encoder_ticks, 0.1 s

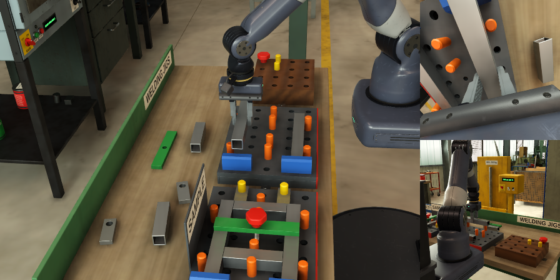R joints -26 41 86 0 53 -64, 481 202 106, 0 -1 -100, 100 0 0, 30. Torso joints 526. Base. Camera 315 1428 842, 17 -82 -54, -98 -17 -6
1757,2513,3028,2045,2653,1319,30,526,0,0,2048

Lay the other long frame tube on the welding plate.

1757,2516,3030,2045,2648,1319,20,526,0,0,2048
